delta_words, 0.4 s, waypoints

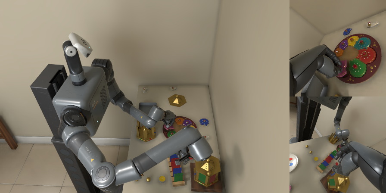R 106 965 649, 0 100 0, -31 0 95, 21, tips 17 28 124, 25 66 125, 6 65 124, -13 40 66. L 76 1217 1072, -5 99 9, -72 3 -69, 4, tips 17 -36 123, 24 -55 125, 6 -58 124, -14 -43 56. Base. Camera 2050, -4 67 74, 100 6 0

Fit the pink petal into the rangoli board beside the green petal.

R right 0 open 1t500500500i500500500r500500500 L right 1 down 8 tipaway 1 tipright 1 close 4t503475490i499511495m500514492r500500500 B500500500
